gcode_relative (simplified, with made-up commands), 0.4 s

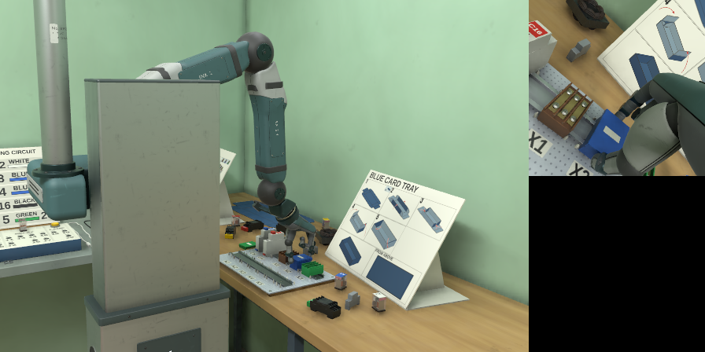R 97 -493 46, 3 -1 -100, 0 -100 1, 31, tips 15 16 124, 14 78 125, 6 45 63. Base. Camera -1082 362 556, 83 -52 -19, -52 -85 2

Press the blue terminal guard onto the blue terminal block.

G91 G1 X16.9 Y-0.1 Z33.0 A-0.2 B-1.6 C0.0 S43.0
M100 (thumb) -1.0 -22.2 1.2
M100 (index) -1.2 22.5 1.3
M100 (middle) 0.0 -1.0 3.1
